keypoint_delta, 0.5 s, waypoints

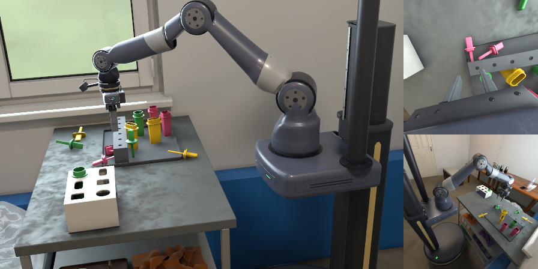R -316 536 1485, 0 100 -1, -27 1 96, 44. Base. Camera 683, -2 36 93, 100 4 0

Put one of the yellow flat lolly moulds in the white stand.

R526498604455500506546499498 B500500500
